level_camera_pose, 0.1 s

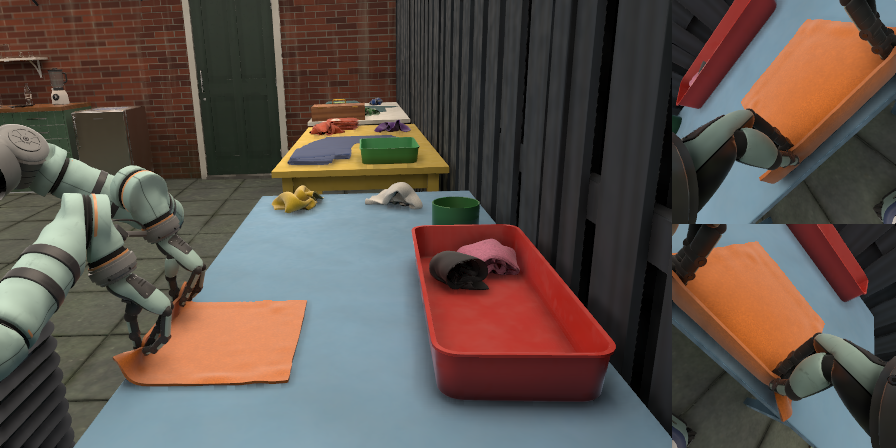R -296 387 711, -24 97 1, 97 24 -5, 1, tips 12 29 104, 17 42 105, 4 44 105. L -289 389 873, -24 97 2, -97 -24 4, 0, tips 12 -31 106, 17 -43 106, 4 -40 106. Base. Camera 425, -1 29 96, 100 4 0
R426597428476597501597524495001t500500500i500500500m500500500 L428597468476597502403476504000t500500500i500500500m500500500 B500500500

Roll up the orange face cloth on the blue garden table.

R428597428463593502593538495000t502512496i500492496m500497499 L429597468462593502407462504000t502483495i499512495m500505497
